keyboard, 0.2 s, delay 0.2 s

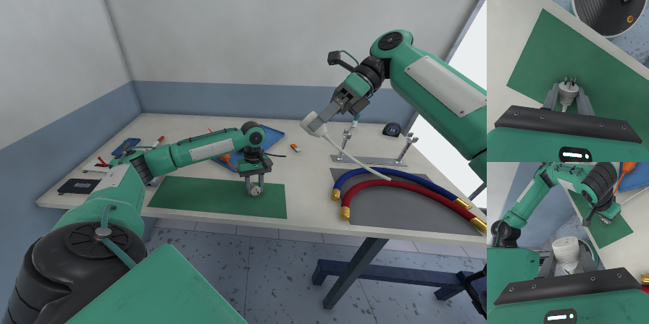R 168 224 422, -69 69 -22, 31 56 77, 44. L 41 520 504, 6 98 -20, -97 0 -25, 34. Camera 537, 0 62 79, 100 0 0

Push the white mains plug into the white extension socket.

R> d11 f28 s11 k5 e2 j1 x10 L> d4 r28 s1 i1 q1 l1 x10
